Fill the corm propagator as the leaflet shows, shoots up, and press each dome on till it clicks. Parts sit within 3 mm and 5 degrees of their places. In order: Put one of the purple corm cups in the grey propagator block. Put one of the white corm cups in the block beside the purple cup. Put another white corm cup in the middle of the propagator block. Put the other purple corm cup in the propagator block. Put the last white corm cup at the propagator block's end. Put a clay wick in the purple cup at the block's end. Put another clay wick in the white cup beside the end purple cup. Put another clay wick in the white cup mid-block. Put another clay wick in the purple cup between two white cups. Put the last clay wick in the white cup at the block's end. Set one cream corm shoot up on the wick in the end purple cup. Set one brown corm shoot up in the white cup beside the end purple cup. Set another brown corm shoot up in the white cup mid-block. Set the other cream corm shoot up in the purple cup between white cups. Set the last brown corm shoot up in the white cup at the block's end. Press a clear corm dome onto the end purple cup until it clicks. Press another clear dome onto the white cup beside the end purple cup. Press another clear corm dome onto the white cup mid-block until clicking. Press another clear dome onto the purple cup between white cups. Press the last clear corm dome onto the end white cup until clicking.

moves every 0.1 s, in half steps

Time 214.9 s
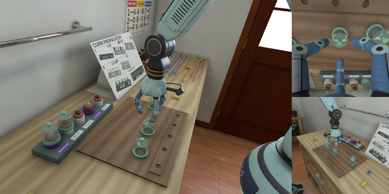C530 R516597386500600500425500434055t500464647i531518647m469518646e560465357

R502518500
R500506500
hold
hold
R500514500
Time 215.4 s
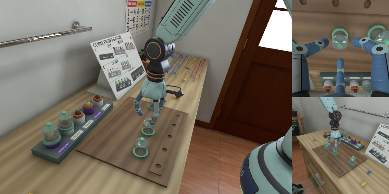C530 R516599386500600500425500434055t500464647i531518647m469518646e559466358

R502530500
R500538502
R500536502
R500528500
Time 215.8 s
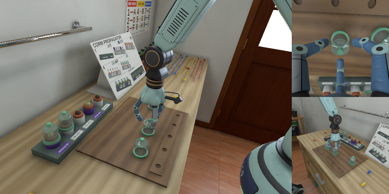C530 R516606387500600500425500434055t500464647i531518647m469518646e555470361

R502520500
R500510500
hold
hold
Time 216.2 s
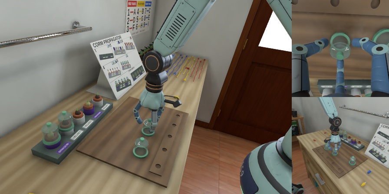C530 R516609387500600500425500434055t500464647i531518647m469518646e554472361

hold
Rt500506500i495497500m504498500
hold
Rt500506500m504498500
Rt500506500i495497500m504498500
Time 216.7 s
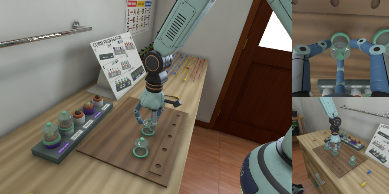C530 R516609387500600500425500434045t500471647i526515647m473516646e554472361

Rt500506500i495497500m504498500
Rt500501499i499500500m504498500
Rt500505498i495497498m504497499
Rt500511495i487492494m512493495
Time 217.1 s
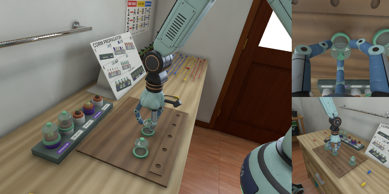C530 R516609387500600500425500434041t500473647i525515647m474515647e554472361

Rt500516494i481489491m518490492
Rt500512496i485491494m514492494
R500492500t500513495i483490493m516491493
R500474500t500515495i481489492m518489492
R500450500t500511496i486491494m514492494
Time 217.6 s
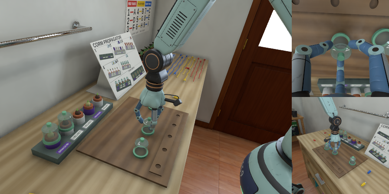C530 R516607387500600500425500434039t500474646i524514646m475515646e555470361

R500426500
R500414500
R498412502t500512495i485490493m515491493
R486426502t500514494i483489492m517490492
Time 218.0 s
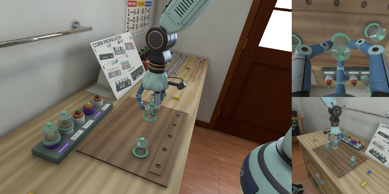C530 R516589387500600500425500434039t500474646i524514646m475514646e564461355

R463442503t500516494i481488491m519489492
R435460502t500516493i479488490m520489491
R412474505t500511496i485492494m513492495
R398486505
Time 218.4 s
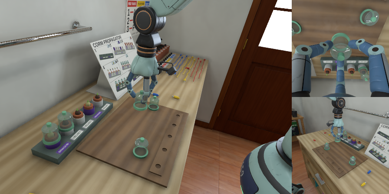C530 R504579387500600500425500434039t500474646i524514646m476514646e562462354

R394494506t500512496i484491493m515491494
R396500507i485490493
R392502504t500514495i483489492m517491492
R392502504t500516494i481488491m519490491
